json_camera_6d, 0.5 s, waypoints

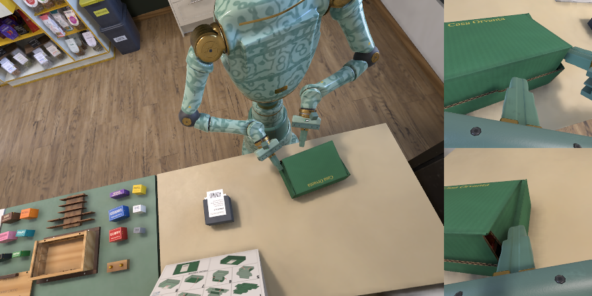R 257 87 988, 56 83 6, -82 56 -8, 0. L 352 -18 975, -7 96 26, -96 -14 25, 0. Base. Camera 1061, -19 -39 -90
{"right": {"position": [0.257, 0.087, 0.988], "rotation": [0.098, 0.002, -0.995, -0.821, 0.565, -0.080], "gripper": 0.000}, "left": {"position": [0.352, -0.018, 0.975], "rotation": [-0.278, 0.233, -0.932, -0.958, -0.140, 0.251], "gripper": 0.000}, "base": [0.000, 0.000, 0.000]}

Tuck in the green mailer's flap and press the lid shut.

{"right": {"position": [0.257, 0.090, 0.995], "rotation": [0.111, 0.017, -0.994, -0.823, 0.562, -0.082], "gripper": 0.000}, "left": {"position": [0.370, 0.017, 0.958], "rotation": [-0.267, 0.370, -0.890, -0.964, -0.107, 0.245], "gripper": 0.000}, "base": [0.000, 0.000, 0.000]}
